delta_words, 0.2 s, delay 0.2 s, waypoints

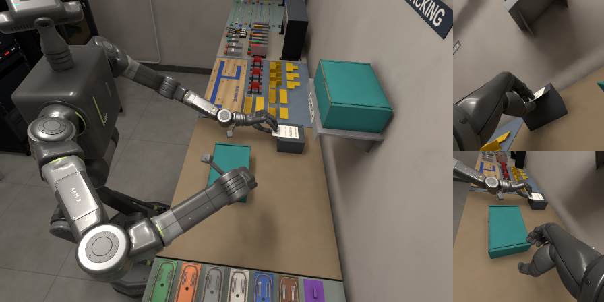R 34 722 528, -26 94 23, 66 0 75, 53, tips 15 13 124, 21 81 125, 4 81 126, -12 82 121, -27 83 109. L 226 802 895, 81 58 -10, -57 82 8, 2, tips 15 -36 125, 21 -53 126, 4 -54 125, -13 -51 122, -27 -52 110. Base. Camera 1733, 2 72 69, 100 -2 0

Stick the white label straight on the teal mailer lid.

R right 0 open 1t500500500i500501500m500501500r500501500l500502500 L up 1 tipaway 0 close 2t502477491i499513494m501505497r501505498l500501500 B500500500
